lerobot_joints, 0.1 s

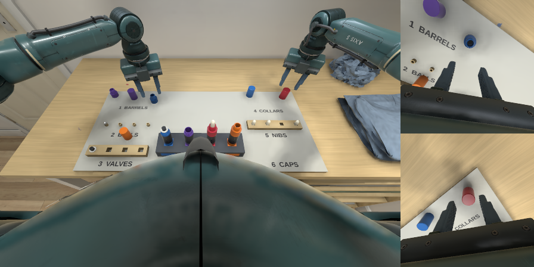R joints 84 41 -89 58 -92 85 -138, 587 -348 79, 0 0 -100, -42 -91 0, 46. L joints 84 36 -87 85 85 -89 66, 522 179 98, 0 -1 -100, 30 -95 1, 46. Torso joints 365. Base. Head 0 57. Camera 99 0 479, 54 0 -84, 0 -100 0
{"right_j1.pos": 83.7, "right_j2.pos": 41.0, "right_j3.pos": -88.8, "right_j4.pos": 58.1, "right_j5.pos": -92.3, "right_j6.pos": 85.0, "right_j7.pos": -137.8, "right_grip.pos": 42, "left_j1.pos": 83.7, "left_j2.pos": 35.7, "left_j3.pos": -86.6, "left_j4.pos": 85.0, "left_j5.pos": 85.4, "left_j6.pos": -89.1, "left_j7.pos": 66.4, "left_grip.pos": 42, "t1.pos": 365.0, "forward.pos": 0.0, "left.pos": 0.0, "turn_left.pos": 0.0, "pan.pos": 0.1, "tilt.pos": 57.2}

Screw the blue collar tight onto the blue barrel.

{"right_j1.pos": 84.2, "right_j2.pos": 41.0, "right_j3.pos": -89.7, "right_j4.pos": 58.0, "right_j5.pos": -91.7, "right_j6.pos": 84.7, "right_j7.pos": -137.8, "right_grip.pos": 42, "left_j1.pos": 82.4, "left_j2.pos": 33.0, "left_j3.pos": -87.0, "left_j4.pos": 75.7, "left_j5.pos": 84.3, "left_j6.pos": -86.9, "left_j7.pos": 62.5, "left_grip.pos": 42, "t1.pos": 365.6, "forward.pos": -0.2, "left.pos": -0.1, "turn_left.pos": 0.0, "pan.pos": 0.2, "tilt.pos": 57.2}
